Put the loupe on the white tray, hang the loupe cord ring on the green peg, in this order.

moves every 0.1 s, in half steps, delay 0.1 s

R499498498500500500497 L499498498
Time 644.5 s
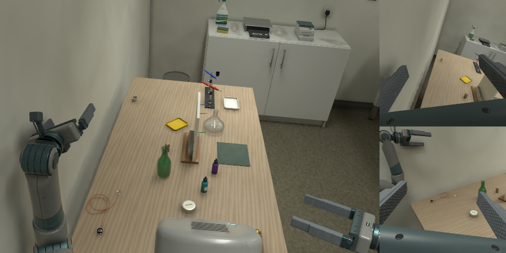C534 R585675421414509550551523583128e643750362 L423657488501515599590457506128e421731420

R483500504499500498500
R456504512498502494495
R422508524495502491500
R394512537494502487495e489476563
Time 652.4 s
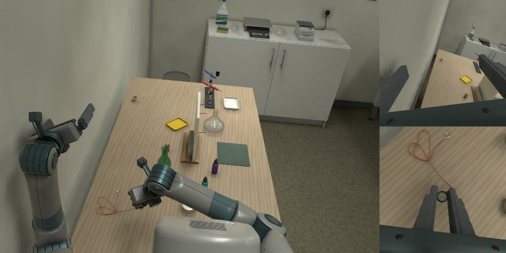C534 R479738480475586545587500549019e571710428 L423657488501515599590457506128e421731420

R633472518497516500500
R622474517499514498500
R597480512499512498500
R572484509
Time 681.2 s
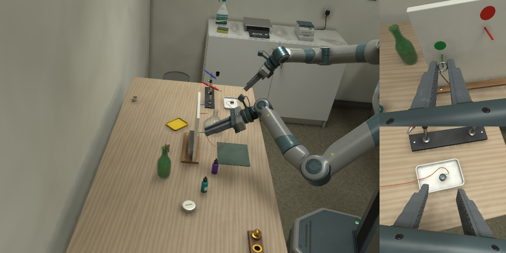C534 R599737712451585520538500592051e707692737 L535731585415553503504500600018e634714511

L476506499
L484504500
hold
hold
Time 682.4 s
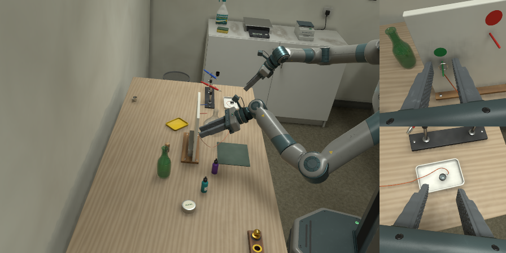C534 R599737712451585520538500592051e707692737 L531732585415553504504500600035e633713512

L576490495
L590484494500500500506e529526479
L599476492e528526480
L597470493500500500503e525522483
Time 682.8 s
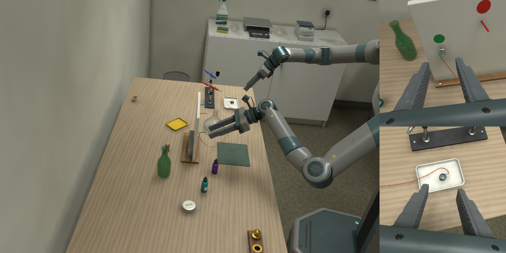C534 R599737712451585520538500592051e707692737 L543731585415553504505500600047e636715509

L583472495e516514487
L563476495e511508494
L537486495500498500500e504504499
hold
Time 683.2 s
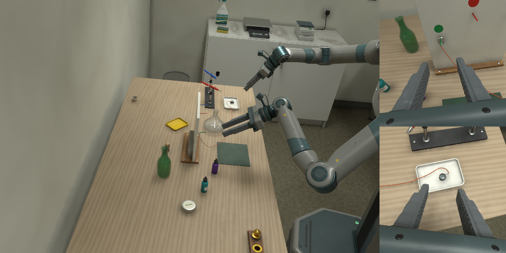C534 R599737712451585520538500592051e707692737 L555727584415553504505500600050e640718506

hold
hold
hold
hold
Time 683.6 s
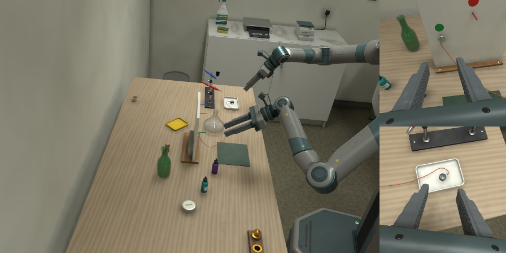C534 R599737712451585520538500592051e707692737 L557726584415553504504500600050e640719506

hold
hold
hold
hold
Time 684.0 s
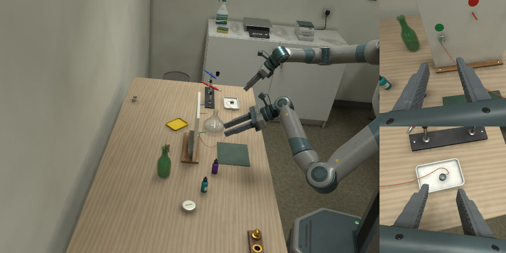C534 R599737712451585520538500592051e707692737 L557726584415553504504500600050e640719506

hold
hold
hold
hold
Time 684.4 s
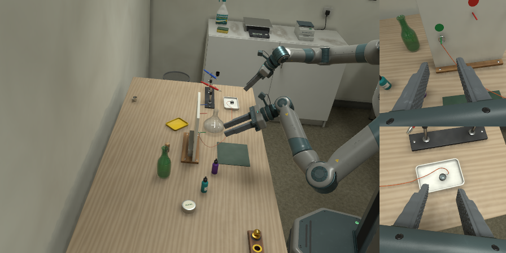C534 R599737712451585520538500592051e707692737 L557726584415553504504500600050e640719506

hold
hold
hold
hold
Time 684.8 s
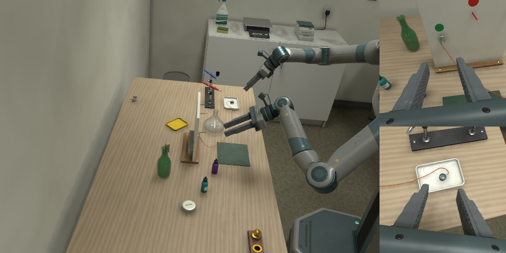C534 R599737712451585520538500592051e707692737 L557726584415553504504500600050e640719506

done
